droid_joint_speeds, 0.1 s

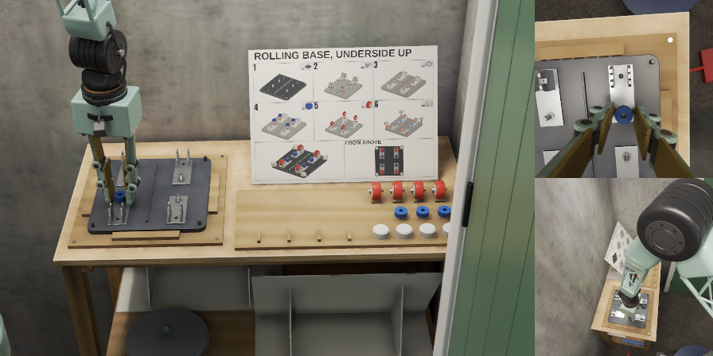R joints 23 40 128 -1 12 169, 577 -229 55, 0 0 -100, 19 98 0, 35. Torso joints 145. Base. Camera -917 -568 1145, 81 1 -58, 0 -100 -2

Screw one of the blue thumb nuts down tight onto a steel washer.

[0.00, 0.00, 0.01, -0.02, 0.00, -0.36, 0.77, 0.000, 0.000, 0.000, 0.00]
